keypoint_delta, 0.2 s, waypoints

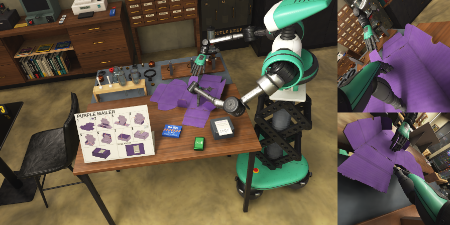R 102 1249 1790, -7 100 1, -50 -2 -87, 31, tips 56 104 75, 27 142 99, 6 157 97, -17 142 101, -39 121 88. L 58 1254 1476, 0 100 4, -21 4 -98, 96, tips 15 12 123, 21 -106 124, 4 -107 125, -13 -107 122, -28 -104 102. Base. Camera 2069, -8 67 73, 99 12 0

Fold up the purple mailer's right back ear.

R496491494498501494503501502t500500500i500500499m499500500r499503496l500501498 L500517503503498500500504485t499493502i500500500m496497500r500500500l501500500 B500500500
